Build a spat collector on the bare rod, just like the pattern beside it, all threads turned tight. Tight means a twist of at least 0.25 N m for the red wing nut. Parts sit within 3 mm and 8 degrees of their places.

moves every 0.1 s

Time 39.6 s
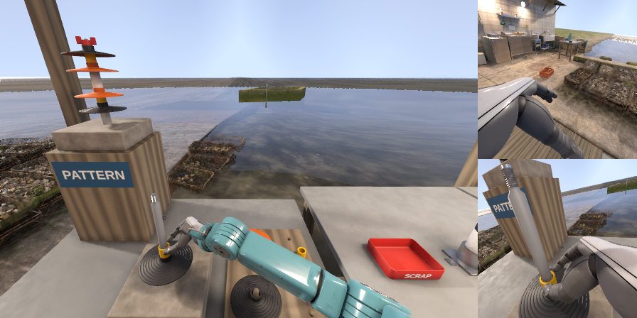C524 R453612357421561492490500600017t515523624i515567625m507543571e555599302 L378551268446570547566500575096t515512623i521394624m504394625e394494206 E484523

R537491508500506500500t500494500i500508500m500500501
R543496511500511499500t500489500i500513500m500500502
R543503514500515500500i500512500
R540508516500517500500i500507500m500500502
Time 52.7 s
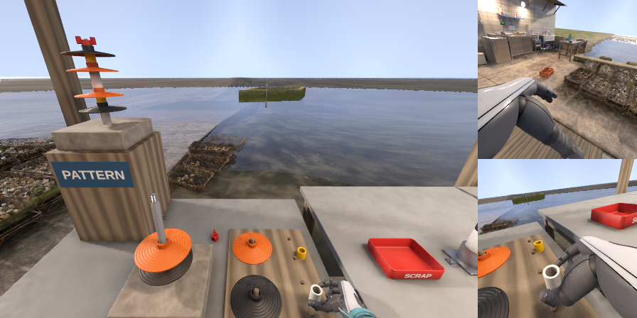C524 R554643341448568551570500571033t515514624i515580626m506544574e618596256 L378551268446570547566500575096t515512623i521394624m504394625e394494206 E484523

hold
hold
hold
R501500500
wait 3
Rt500506500i500494500
Rt500511500i500488500
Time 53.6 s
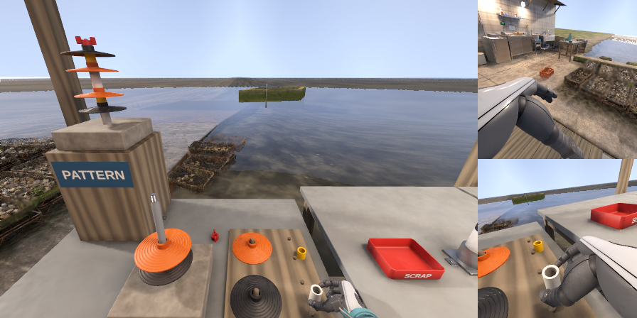C524 R555643341448568551570500571031t515515624i515579626m506544574e618595256 L378551268446570547566500575096t515512623i521394624m504394625e394494206 E484523

Rt500512500i500487500
Rt500511500i500488499
Rt500508500
Rt500500499i500496499
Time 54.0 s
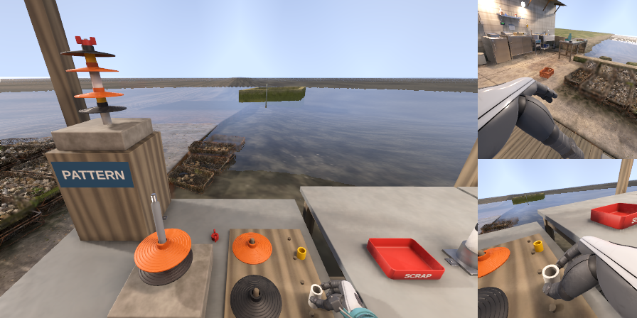C524 R555643341448568551570500571014t515526625i515567626m506544574e618595256 L378551268446570547566500575096t515512623i521394624m504394625e393494206 E484523

R500497500m500500498
R500490500
R500478500t500503499i500496499m500500498e507486508
R500465500e511478512
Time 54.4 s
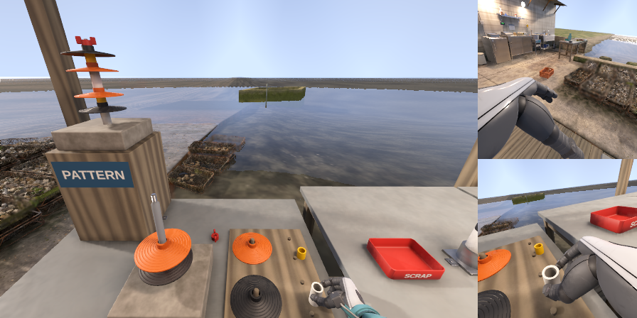C524 R555638341448568551570500571016t515523624i515566625m506544572e620593258 L378551268446570547566500575096t515512623i521394624m504394625e394494206 E484523

R498455501500499500500e511474514
R493450502500498500500e508476516
R485450505500496500500e501485518
R477453508500494500500e493498521
